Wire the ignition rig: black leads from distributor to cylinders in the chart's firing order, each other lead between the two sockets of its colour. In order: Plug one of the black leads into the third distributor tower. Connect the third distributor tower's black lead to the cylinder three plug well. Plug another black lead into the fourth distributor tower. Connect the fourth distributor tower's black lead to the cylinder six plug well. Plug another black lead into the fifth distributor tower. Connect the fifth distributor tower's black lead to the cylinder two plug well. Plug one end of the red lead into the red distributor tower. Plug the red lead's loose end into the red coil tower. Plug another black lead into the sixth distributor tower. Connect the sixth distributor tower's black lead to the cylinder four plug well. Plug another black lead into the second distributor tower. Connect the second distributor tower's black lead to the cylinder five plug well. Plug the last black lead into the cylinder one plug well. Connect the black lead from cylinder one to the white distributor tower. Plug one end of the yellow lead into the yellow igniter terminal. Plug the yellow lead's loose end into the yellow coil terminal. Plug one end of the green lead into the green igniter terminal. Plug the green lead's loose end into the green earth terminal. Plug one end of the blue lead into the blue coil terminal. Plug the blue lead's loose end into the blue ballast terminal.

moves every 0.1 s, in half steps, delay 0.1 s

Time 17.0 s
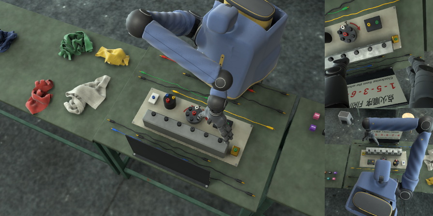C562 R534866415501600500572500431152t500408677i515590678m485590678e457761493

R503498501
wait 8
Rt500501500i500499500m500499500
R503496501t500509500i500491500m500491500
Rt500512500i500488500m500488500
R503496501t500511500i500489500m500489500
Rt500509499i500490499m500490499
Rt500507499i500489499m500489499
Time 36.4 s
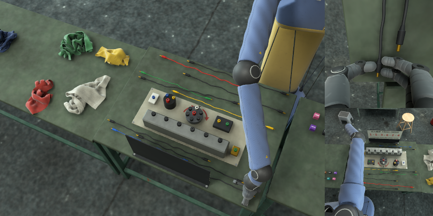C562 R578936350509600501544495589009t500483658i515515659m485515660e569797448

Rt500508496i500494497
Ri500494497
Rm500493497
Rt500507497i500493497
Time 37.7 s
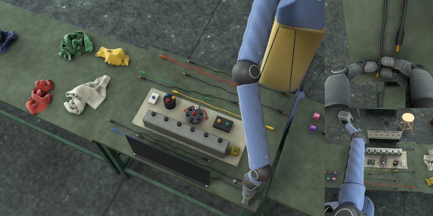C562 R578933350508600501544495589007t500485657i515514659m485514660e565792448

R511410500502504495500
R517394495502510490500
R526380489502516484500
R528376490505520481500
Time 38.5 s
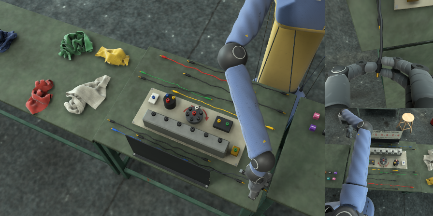C562 R587886348527596501561482577007t500485658i515514659m485514660e548768455

R525378533511524485500e462452523
R526378537512524486500
R526382541512524486500
R525380544513524486500e467446529
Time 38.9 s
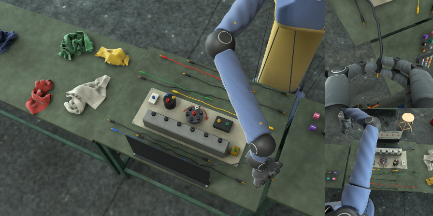C562 R592859355537593501572471563007t500485658i515514660m485514660e535757463

R523382549514524487500e469442530
R523386553514524487500e467442536
R526390561516526487500e461450542
R528394571516526487500e455470547
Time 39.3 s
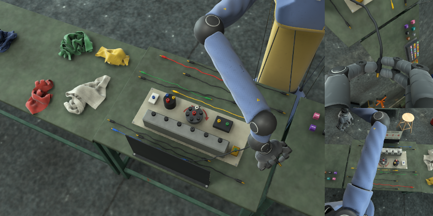C562 R597834366546589501579459545007t500485658i515514660m485514660e525743474

R525404580519526488500e448490552
R525416594521528487500e441502560
R526432602521528487500
R527454615521528487500
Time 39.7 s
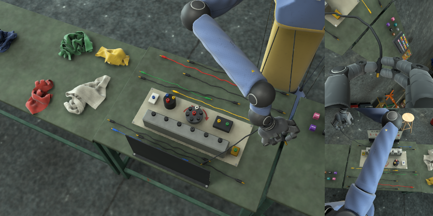C562 R601814384553585501583448522007t500485658i515514660m485514660e511743489

R525474620521526489500
R522484612521522489500e445536569
R521490595518518490500e456530560
R519494575514514492500e466524549
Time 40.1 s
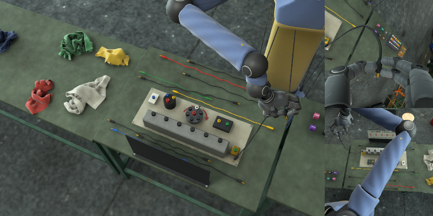C562 R606808409559580501580441498007t500485658i515514660m485514660e498750504

R514496553511510495500e475522534
R510496528507506497500e488512518
R505498511e498506505
hold
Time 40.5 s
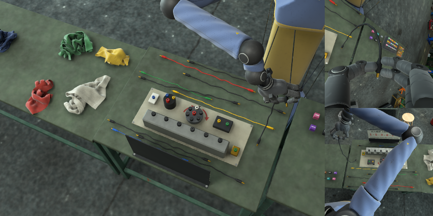C562 R608808418562579502578439489007t500485658i515514660m485514660e495752509

hold
hold
hold
R505498502
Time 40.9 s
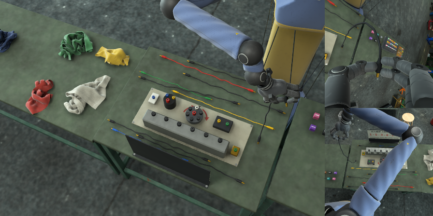C562 R607808418562579502578439489007t500485658i515514660m485514660e495752509

hold
hold
hold
R497512514499508498500
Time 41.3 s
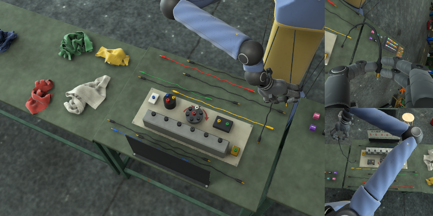C562 R608808418562578502578439489007t500485658i515514660m485514660e495752509

R490528528498518496500
R480544545497526493500
R475554554495534489500
R474564561496538484500
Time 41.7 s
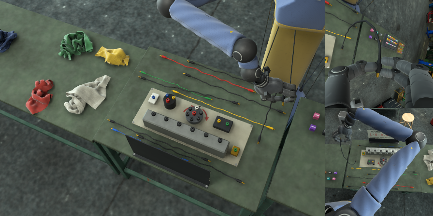C562 R604816424564576492573436478007t500485658i515514660m485514660e486763526

R472566562497540482500e452556648
R470570563498542479500
R467572566499544477500
R462574568501546476500
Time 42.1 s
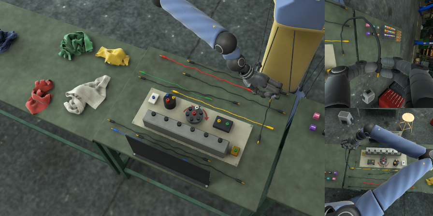C562 R597831437568567470554426460007t500485658i515514660m485514660e478774559

R454576570504548472500
R450576571505548470500
R444576572507550465500
R438574570508552462500
